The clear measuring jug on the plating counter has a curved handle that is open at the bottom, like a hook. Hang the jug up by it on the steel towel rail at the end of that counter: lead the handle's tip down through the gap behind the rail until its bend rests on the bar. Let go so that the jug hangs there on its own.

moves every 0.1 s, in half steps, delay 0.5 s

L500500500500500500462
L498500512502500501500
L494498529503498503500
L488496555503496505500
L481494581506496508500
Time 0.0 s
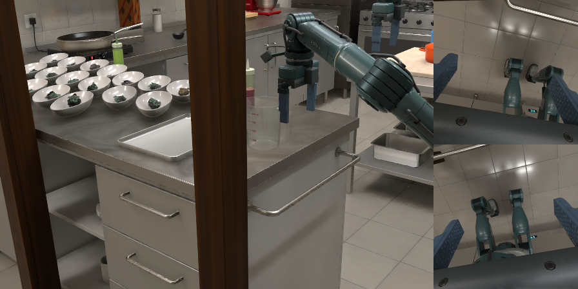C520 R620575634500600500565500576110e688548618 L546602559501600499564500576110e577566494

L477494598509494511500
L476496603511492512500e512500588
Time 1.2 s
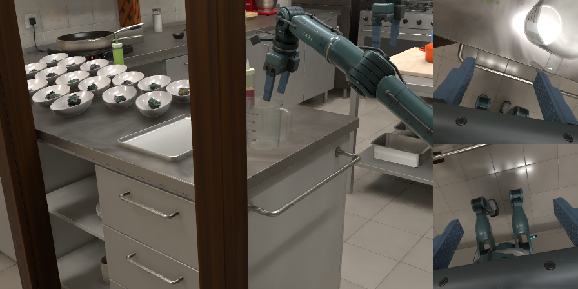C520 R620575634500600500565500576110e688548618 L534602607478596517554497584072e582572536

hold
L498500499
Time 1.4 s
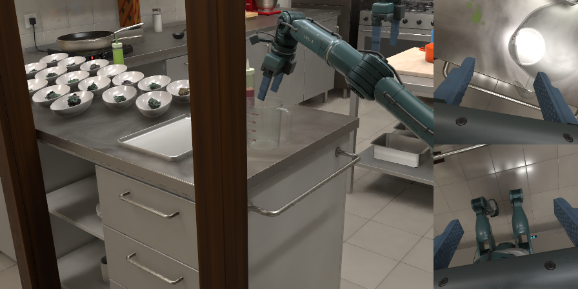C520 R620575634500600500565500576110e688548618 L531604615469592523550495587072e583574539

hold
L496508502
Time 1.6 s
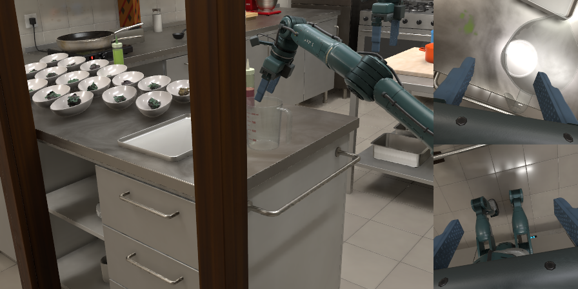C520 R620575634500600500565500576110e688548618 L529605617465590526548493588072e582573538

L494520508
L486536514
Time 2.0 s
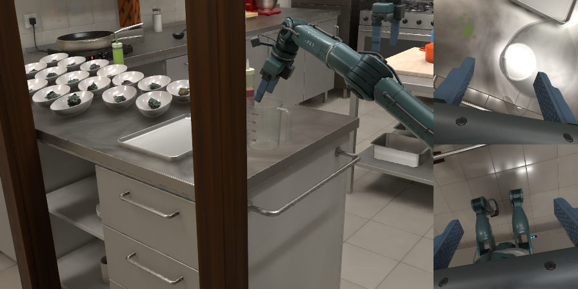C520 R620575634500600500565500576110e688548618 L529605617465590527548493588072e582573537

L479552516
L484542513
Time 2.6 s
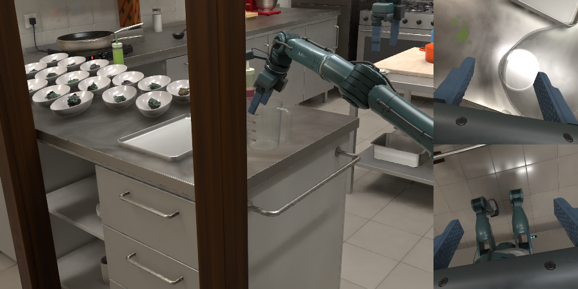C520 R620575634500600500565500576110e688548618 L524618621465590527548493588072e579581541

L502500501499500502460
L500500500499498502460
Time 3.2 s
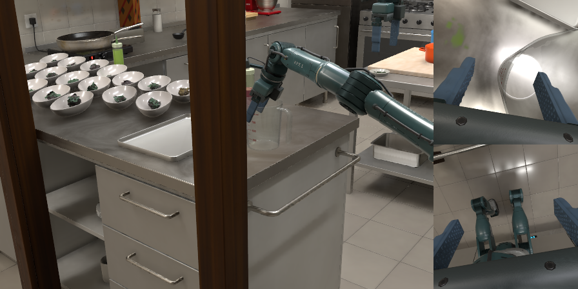C520 R620575634500600500565500576110e688548618 L522622622465590527548493588072e579583543

L500500500500500500465
L500500500
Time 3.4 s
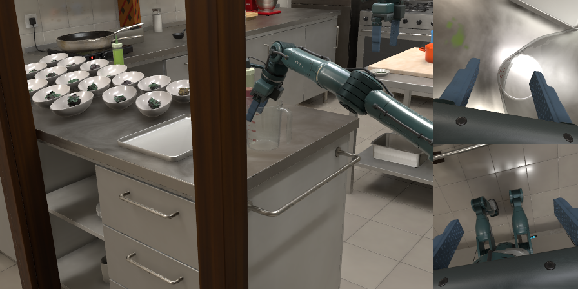C520 R620575634500600500565500576110e688548618 L523622622464590526547494588053e579583543

L500500500
hold
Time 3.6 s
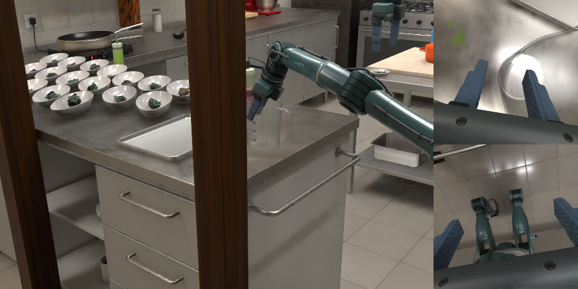C520 R620575634500600500565500576110e688548618 L523622622464590526547494588035e579583543

hold
hold
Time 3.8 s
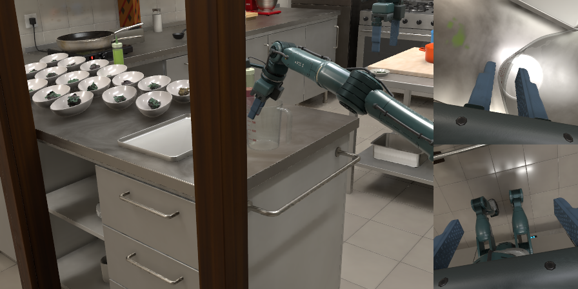C520 R620575634500600500565500576110e688548618 L523622622464590526547493588017e579583543

L504486498
L511470496500504500500
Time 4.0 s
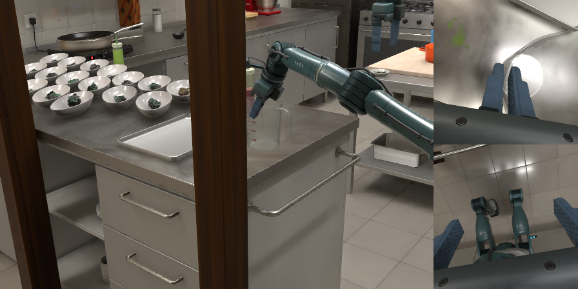C520 R620575634500600500565500576110e688548618 L523622622464590526547494588006e579583543

L532450487500524500500
L553442477501548498500
L566448475501564498500e481458421
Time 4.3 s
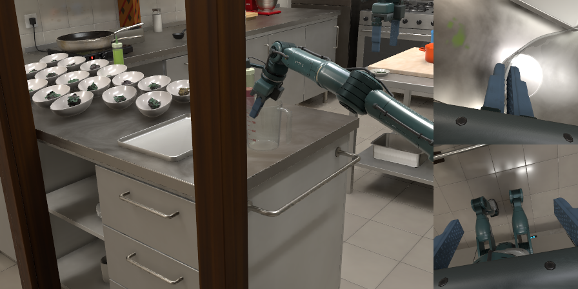C520 R620575634500600500565500576110e688548618 L523622622464590526547494588005e579583543

L569464480500572500500e480476431
L571480487500574500500e480494446
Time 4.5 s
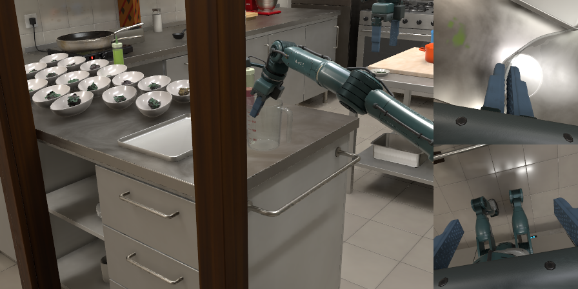C520 R620575634500600500565500576110e688548618 L524619622464590526548494587005e579582543

L572488490500576500500e481506460
L570494494500576500500e483514477
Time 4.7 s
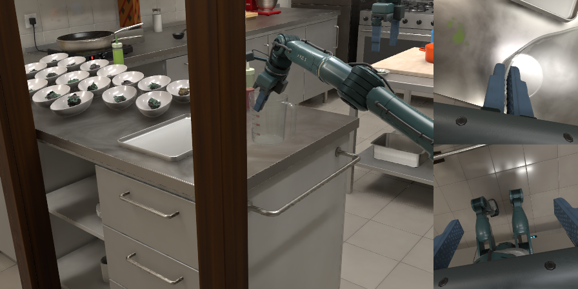C520 R620575634500600500565500576110e688548618 L529613620469590531562494579005e578577536

L572500498500574500500e484518491
L572506501500574497500e489520504
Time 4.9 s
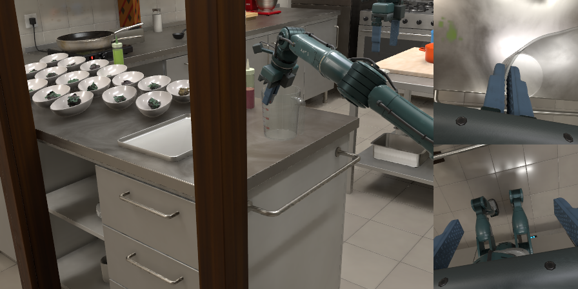C520 R620575634500600500565500576110e688548618 L536609618478590538580494560005e576574528

L570510501498576499500e493520515
L567512504500576500500e496522526
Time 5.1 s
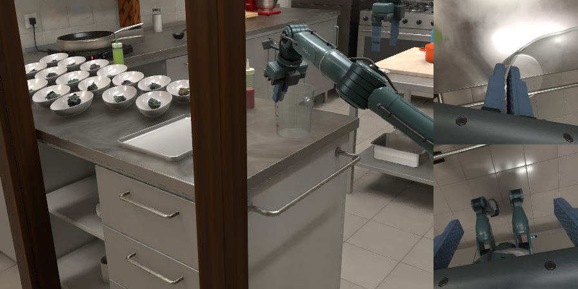C520 R620575634500600500565500576110e688548618 L544608617489590543593494536005e574575524

L567516507500574500500e500522534
L569522506500574500500e503522539
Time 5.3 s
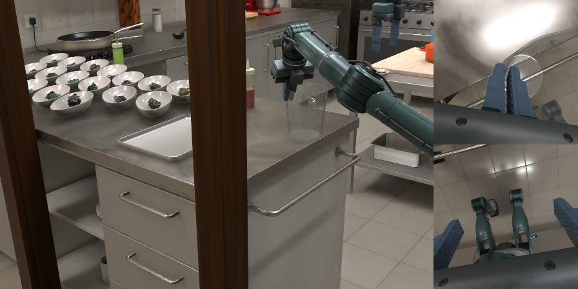C520 R620575634500600500565500576110e688548618 L551607616501590544599494510005e572576522

L566524506500574500500e508524543
L566530503500574500500e511524546
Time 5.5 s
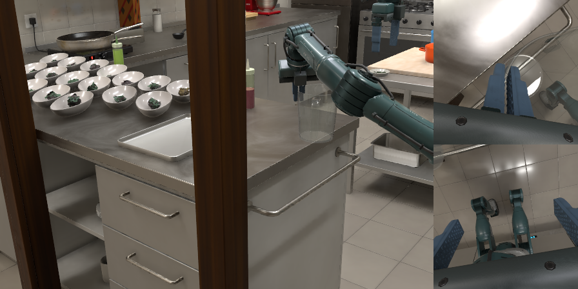C520 R620575634500600500565500576110e688548618 L557608616511590543599493489005e572577523

L564532502500574503500e514522546
L562536498503574505500e512520539
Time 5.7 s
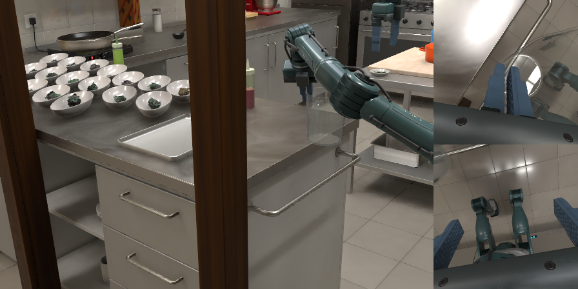C520 R620575634500600500565500576110e688548618 L566610617524590537590494456005e571581527

L560538494502574507500e514518536
L559544489502574510500e513516532
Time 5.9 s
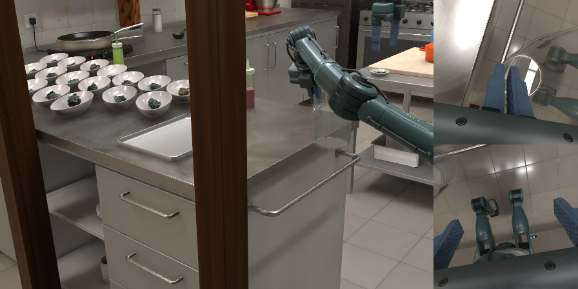C520 R620575634500600500565500576110e688548618 L573613618533590529575494434005e572583532

L557548488502574510500e512518526
L553558484501574511500e511518525
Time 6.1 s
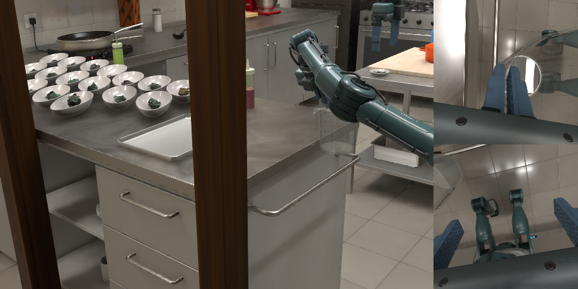C520 R620575634500600500565500576110e688548618 L579616618539590519554494416005e573586536

L545562483501572511500e511518525
L537566484499564510500
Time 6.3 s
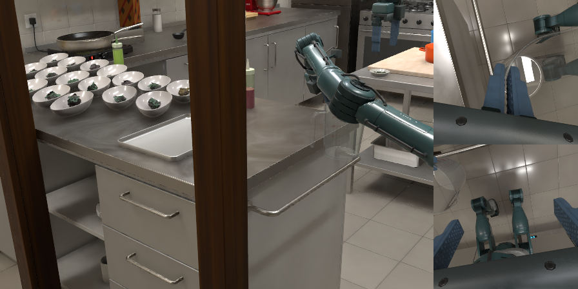C520 R620575634500600500565500576110e688548618 L584619618541590512536496407005e574587538

L527564486496552507500
L512552492498532506500
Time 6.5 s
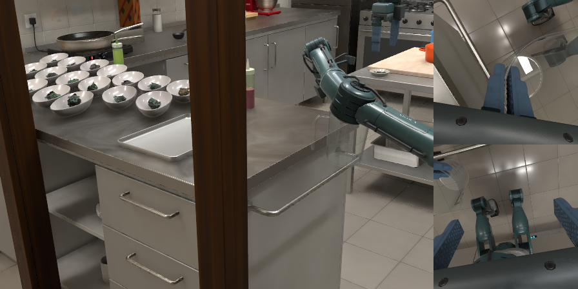C520 R620575634500600500565500576110e688548618 L592625617539592500503499400005e576589543

L503534497
L498516499
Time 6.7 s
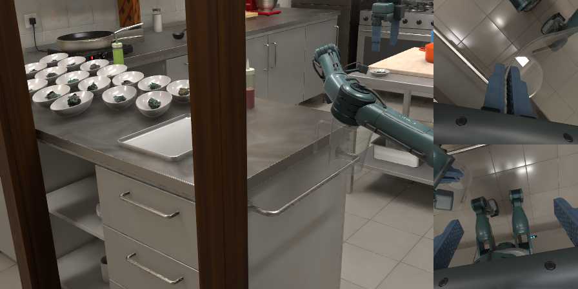C520 R620575634500600500565500576110e688548618 L597632615533594490476499403005e577591546

L500506500
hold
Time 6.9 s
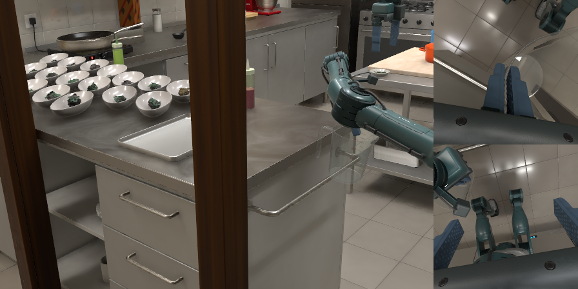C520 R620575634500600500565500576110e688548618 L600639613528594483457497410005e577594548

hold
L503510500502500504500
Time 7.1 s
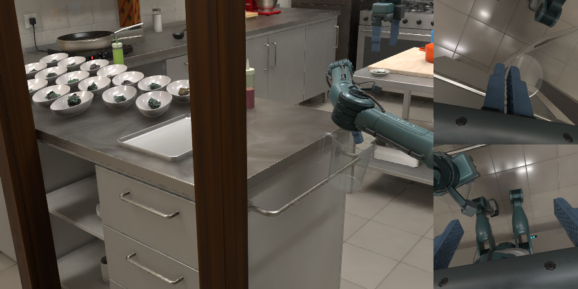C520 R620575634500600500565500576110e688548618 L601643613526595482453496412005e577596548

L505524497505500510500
L508548494511500515500e486500483
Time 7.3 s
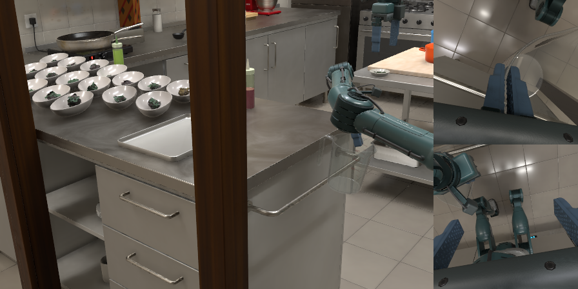C520 R620575634500600500565500576110e688548618 L601644613526595482453497412005e577597548

L508566491516500519500e481502476
L505576494519500524500e483506477
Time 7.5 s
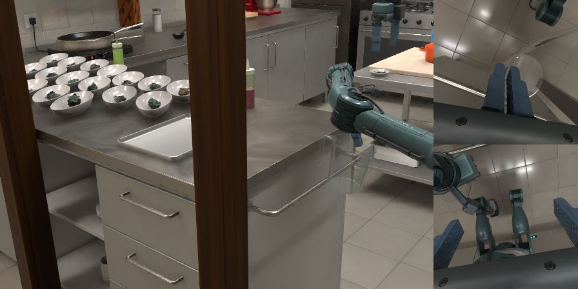C520 R620575634500600500565500576110e688548618 L601644613526595482453496412005e577597548

L501578498521498525500e486508483
L496578505521500525500e491512492
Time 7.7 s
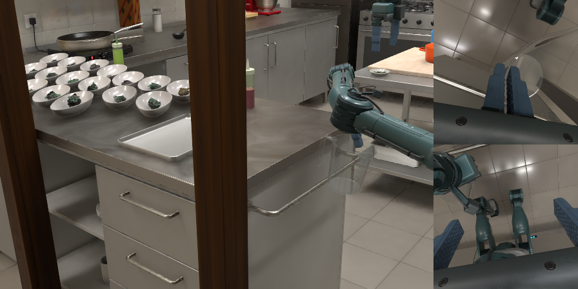C520 R620575634500600500565500576110e688548618 L601646613523596484453497412005e576597548

L488576508521500525500e494514498
L481576516522500527500e500512506
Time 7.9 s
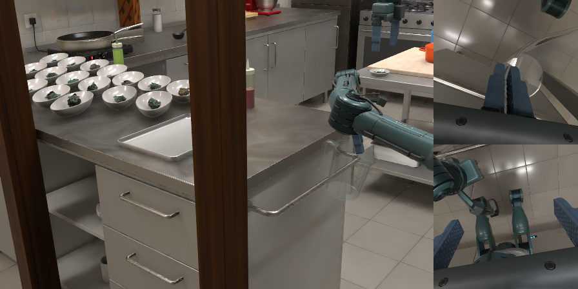C520 R620575634500600500565500576110e688548618 L602653612517598490453499412005e574597545

L476572519524500528500
L472564524522500527500
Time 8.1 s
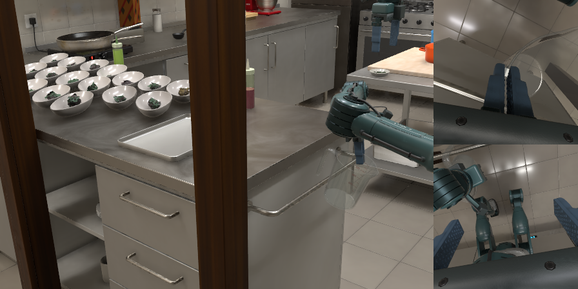C520 R620575634500600500565500576110e688549618 L602662612507600497453501412005e573598543

L472554524521500525500
L478536520516500519500
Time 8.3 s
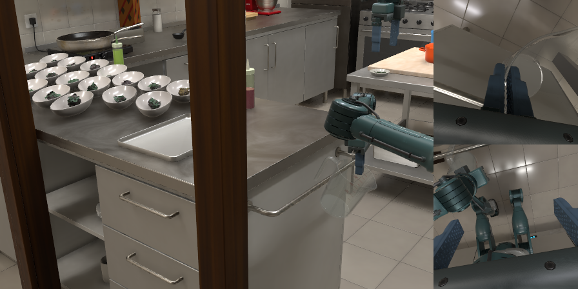C520 R620575634500600500565500576110e688548618 L601670613498600505453503412005e572600543

L486520514509500511500
L492508506503500505500
